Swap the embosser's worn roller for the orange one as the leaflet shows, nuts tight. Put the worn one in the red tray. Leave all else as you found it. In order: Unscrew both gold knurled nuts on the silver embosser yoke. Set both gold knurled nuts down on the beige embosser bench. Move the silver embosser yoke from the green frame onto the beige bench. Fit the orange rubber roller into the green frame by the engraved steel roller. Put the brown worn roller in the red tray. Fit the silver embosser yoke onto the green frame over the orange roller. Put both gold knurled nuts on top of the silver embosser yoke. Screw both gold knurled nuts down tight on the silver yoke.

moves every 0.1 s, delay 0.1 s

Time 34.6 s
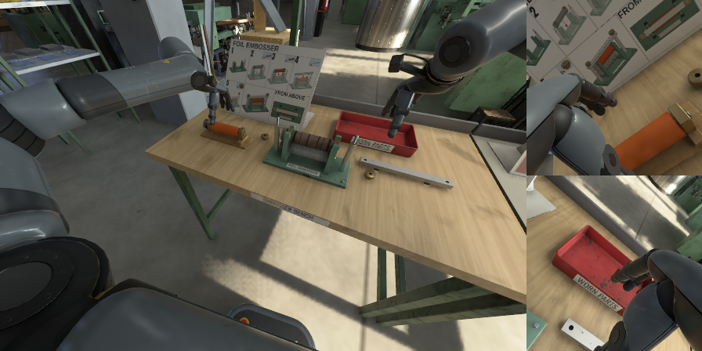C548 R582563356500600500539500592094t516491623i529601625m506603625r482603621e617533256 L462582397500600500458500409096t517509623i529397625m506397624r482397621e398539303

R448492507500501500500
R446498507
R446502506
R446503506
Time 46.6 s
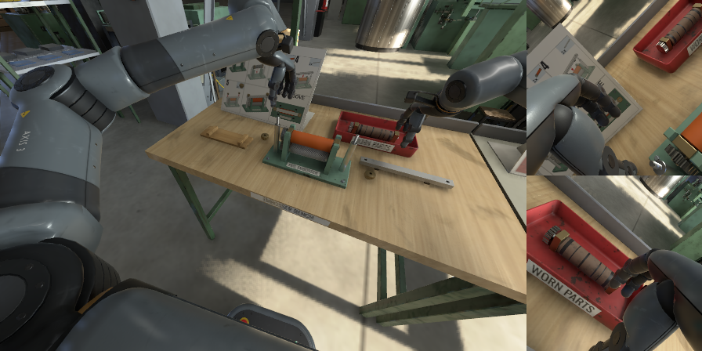C548 R609582364502600504539495592073t517502623i528591625m506591625r483592621e620541255 L510560383501600500438500422056t516490623i527417625m506417624r484417621e421535318

R503506460 L458505536500509500500e493505498
R502515475497500501500 L463512531500508501500e495509499
R501521488 L471521525501506501500e497510501
R500520496 L483533517500504500500e496513500
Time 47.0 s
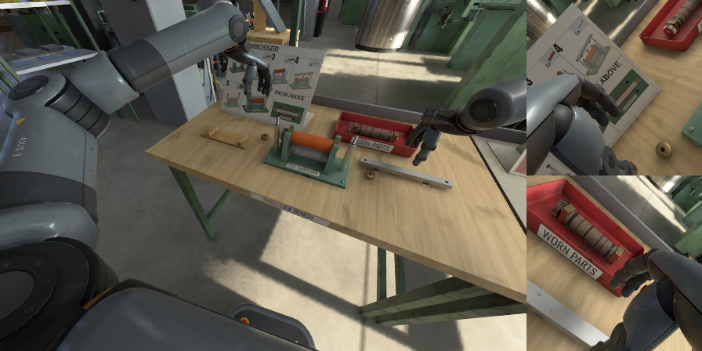C548 R610586350501600501539499592073t517502623i528591625m506591625r483592621e625539241 L493564398500600500428500430056t516490623i527417625m506417624r484417621e417538317

R500513499 L492540508500502500500e494515499
R500506500 L497535502e494511498
R500502499 L499524499
L500511499
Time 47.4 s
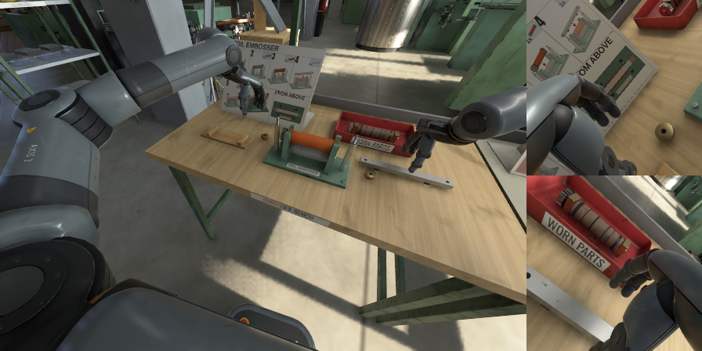C548 R610591349500600500539500592073t517502623i528591625m506591625r483592621e625540240 L490579401500600500426500433056t516490623i527417625m506417624r484417621e415543317

hold
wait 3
R500500500 L500500500
R500501501 L501501501
R501502502 L501501502
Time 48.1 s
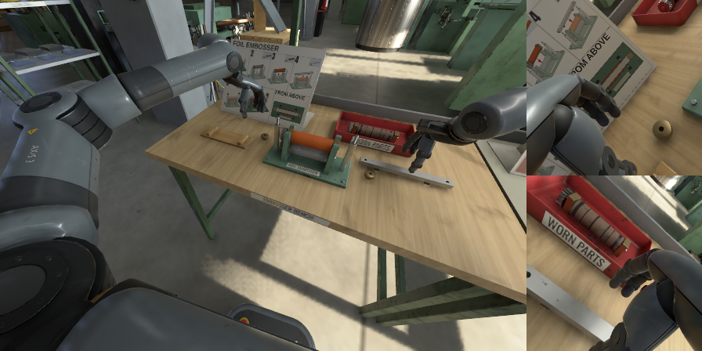C548 R610591349500600500539500592073t517502623i528591625m506591625r483592621e625540240 L490580401500600500426500432056t516490623i527417625m506417624r484417621e415544317

L501501501
hold
hold
hold
R499509498t500507500i500495500m500494500r500495500
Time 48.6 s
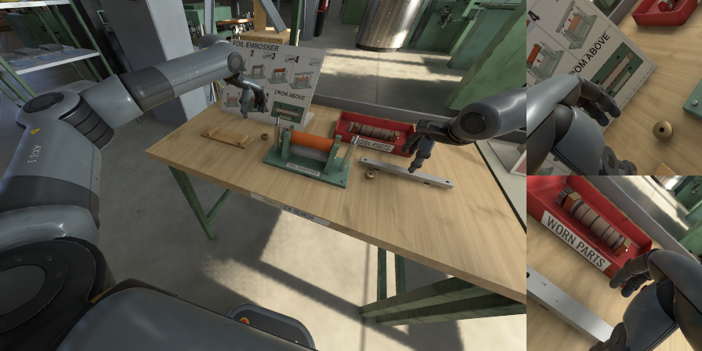C548 R610591349500600500539500592073t517502623i528591625m506591625r483592621e625541240 L490581401500600500426500432056t516490623i527417625m506417624r484417621e415544317

R499519497t500513500i499490500m500489500r501490500
R500523497500501500500t500513500i499489500m500488500r501489500
R500521499t500512500i499489500m500488500r501489500
R500515499t500510500i499489500m500488500r501488500
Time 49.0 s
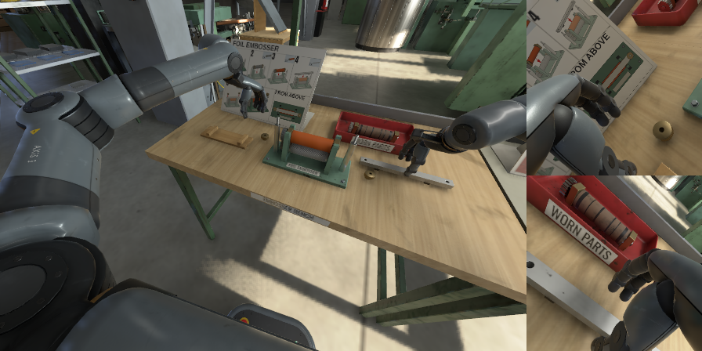C548 R610598348500600500539500592054t517512623i527583625m506582625r484584621e625542240 L490581401500600500426500432056t516490623i527417625m506417624r484417621e415544317

R499509500t500509500i499488500m500488500r501488500
Rt500509500i499487500m500488500r501487500
Rt500509500i499487500m500488500r501487500
Rt500509500i499493500m500498500r501494500
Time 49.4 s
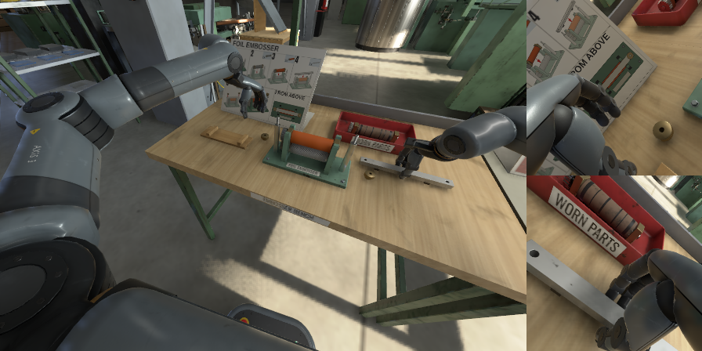C548 R610602348500600500540500592027t517524623i525568625m506567625r486568621e625544240 L490581401500600500426500432056t516490623i527417625m506417624r484417621e415544317

Rt500504500i500498499m500499499r501494499
Rt501514496i499491497m500496498r500497499
Rt503528489i499482493m500490496r500495498
Rt505538482i498476490m500487495r501493498
hold
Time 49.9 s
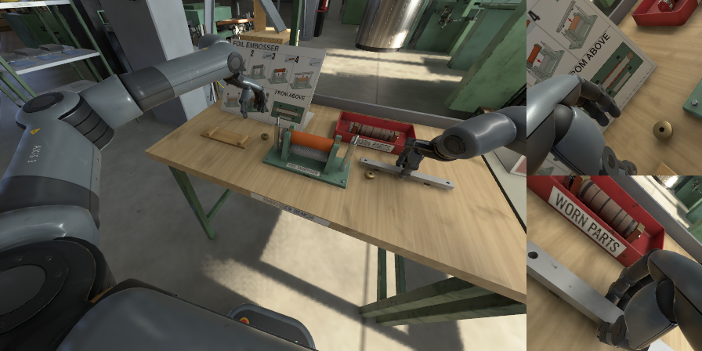C548 R610602348500600500540500592020t517527623i525564625m506563624r486563621e625544240 L490581401500600500426500432056t516490623i527417625m506417624r484417621e415544317

Rt505539482i498476490m500487495
Rt505538483
R500499500
R500494500
R500487500
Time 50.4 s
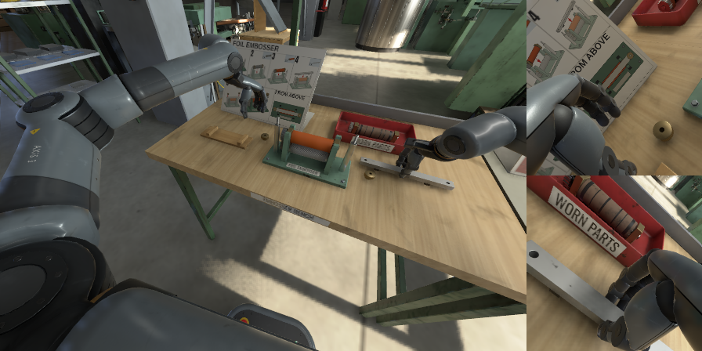C548 R610602348500600500540500592020t517527623i525563625m506563624r486562621e625544240 L490581401500600500426500432056t516490623i527417625m506417624r484417621e415544317

R498474501
R495461502
R493450502500499500500
R491447503
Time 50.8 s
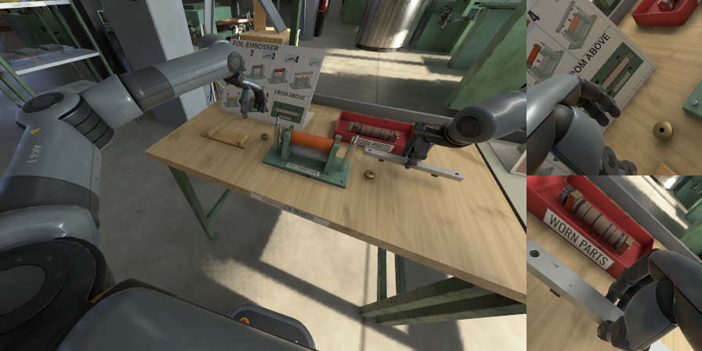C548 R609590349500600500540500592020t517527623i525563625m506563625r486562622e625541240 L490581401500600500426500432056t516490623i527417625m506417624r484417621e415544317

R485449505
R478455507
R468462510
R459469512
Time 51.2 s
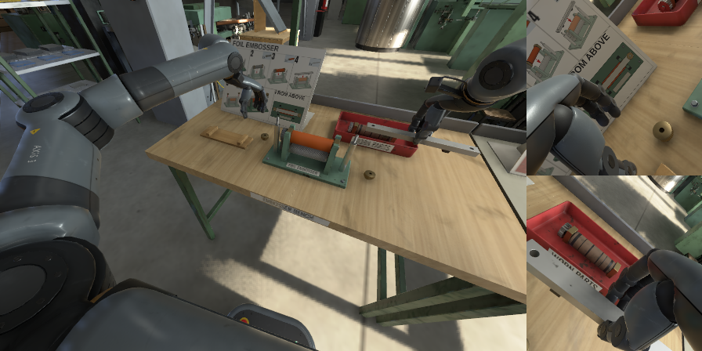C548 R602570351500600500539500592020t517527623i525563625m506563624r486562622e623536244 L490581401500600500426500432056t516490623i527417625m506417624r484417621e415544317

R454474513
R451478512
R449485510
R447491508
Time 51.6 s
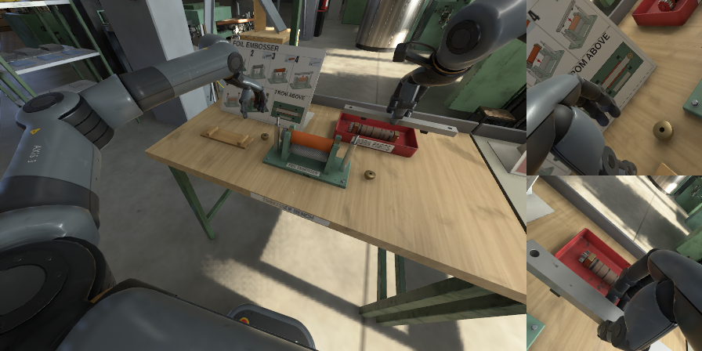C548 R582559357500600500539500592020t517527623i525563625m506563625r486562622e617533257 L490581401500600500426500432056t516490623i527417625m506417624r484417621e415544317

R446497507
R445499506
R445501505
R445501505
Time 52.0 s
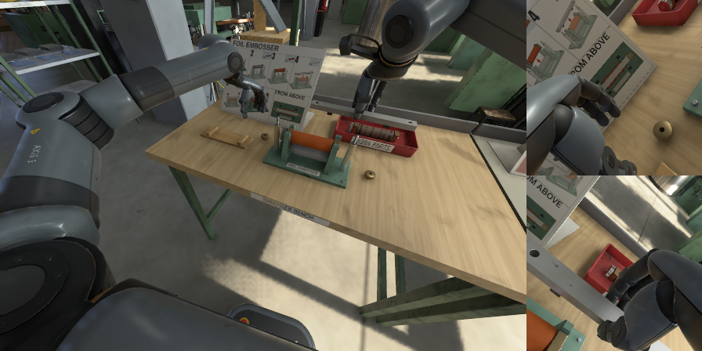C548 R558558359500600500539500592020t517527623i525563625m506563624r486562622e608530269 L490581401500600500426500432056t516490623i527417625m506417624r484417621e415544317

R450502504t504538483i498477491m500488495r500493497
R456504504501499500500
R470509502
R483512501
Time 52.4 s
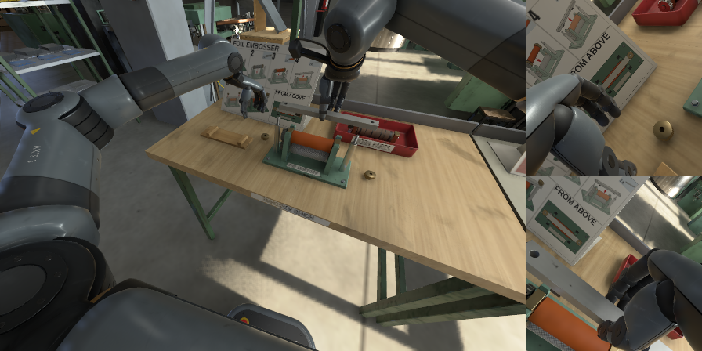C548 R538561361500600500538500592020t517527623i525563625m506563624r486562621e596529279 L490581401500600500426500432056t516490623i527417625m506417624r484417621e415544317

R494511500
R499508500t504537484r500494498
R500503499
R500500499
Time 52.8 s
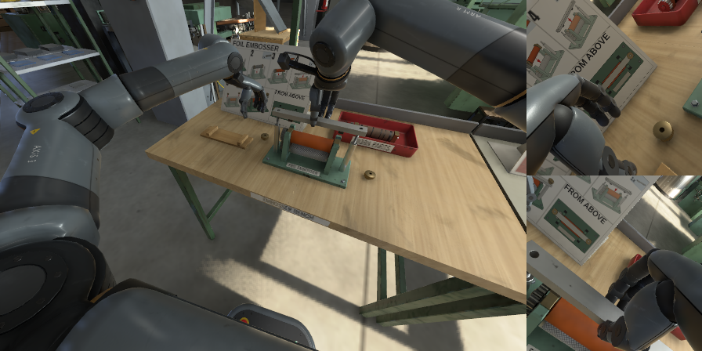C548 R535565362500600500538500592020t517527623i525563625m506563624r486562621e594530282 L490581401500600500426500432056t516490623i527417625m506417624r484417621e415544317

hold
hold
R500500500
R500501501500499500500
R500502502500498500500
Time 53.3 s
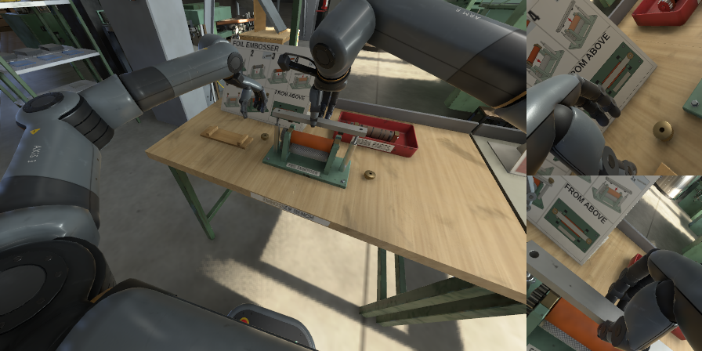C548 R535566362500600500538500592020t517527623i525563625m506563624r486562621e594530281 L490581401500600500426500432056t516490623i527417625m506417624r484417621e415544317

R500503501t504536485i498478492m500489496
R500504500
R500504500
R500504500
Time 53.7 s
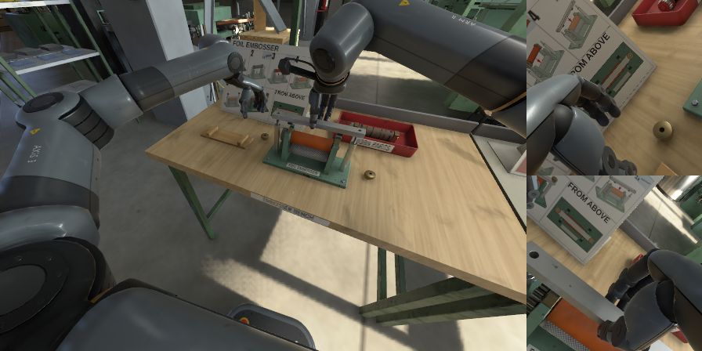C548 R535567362500600500537500593020t517527623i525563625m506563625r486562621e594531282 L490581401500600500426500432056t516490623i527417625m506417624r484417621e415544317

R500504499t504534486i498479491r500495498
R500504499t503533487i498479492m500490496
R500504499i498480492
R500504500
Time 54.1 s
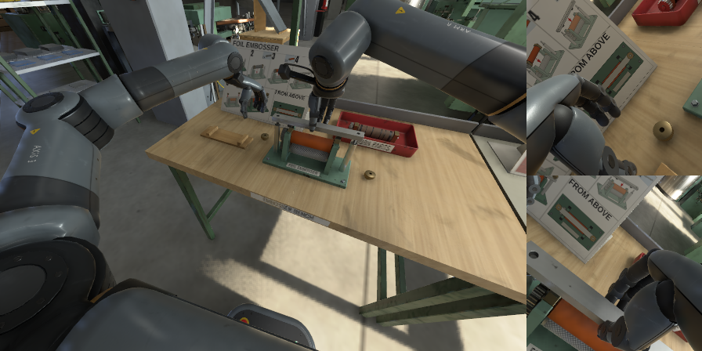C548 R535570362500600500537500593020t517527623i525563625m506563625r486562621e595532282 L490581401500600500426500432056t516490623i527417625m506417624r484417621e415544317

R500504500
R500504499
R500505499
R500504500
